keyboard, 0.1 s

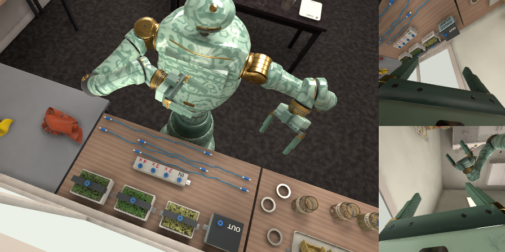R 69 631 388, 88 7 -47, 45 18 87, 110. L 357 754 316, -41 73 -54, 45 -36 -82, 110. Base. Camera 1226, 6 90 43, 100 -7 0

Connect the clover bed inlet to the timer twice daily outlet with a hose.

R> a2 f3 s1 i2 L> f1 s1 i1
